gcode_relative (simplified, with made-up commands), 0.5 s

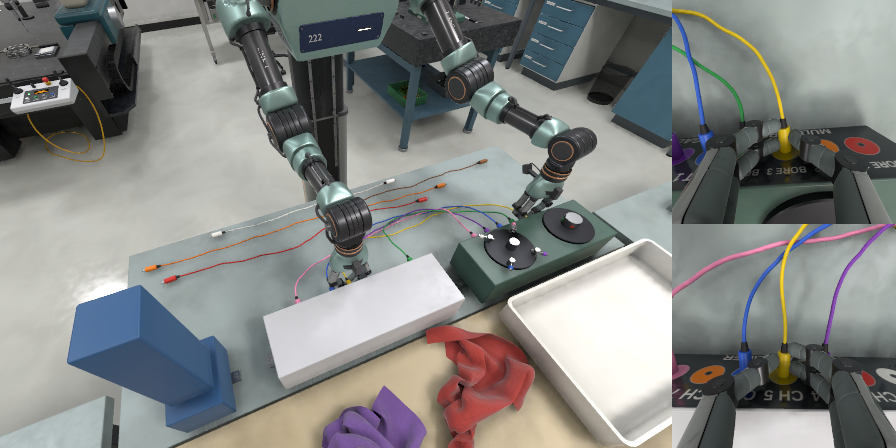R 592 -184 910, 1 0 -100, -7 100 0, 9, tips 0 -13 145, 12 12 146, -12 12 146. L 595 372 910, 1 0 -100, 13 99 0, 7, tips 0 13 144, 12 -12 146, -12 -11 146. Base. Camera 934 -335 1571, -61 22 -76, 38 93 -3

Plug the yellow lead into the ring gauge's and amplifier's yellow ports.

T1 G91 G1 X0.0 Y0.0 Z0.0 A0.0 B0.0 C0.0 S26.8
T1 M100 (thumb) 0.0 -9.9 0.4
T1 M100 (index) 0.0 9.3 0.4
T1 M100 (middle) 0.0 8.4 0.4
T2 G91 G1 X0.0 Y0.0 Z0.0 A0.0 B0.0 C0.0 S28.1
T2 M100 (thumb) 0.0 11.0 1.4
T2 M100 (index) 0.0 -10.7 0.3
T2 M100 (middle) 0.0 -10.7 0.3
M100 (base) -0.3 0.0 0.0
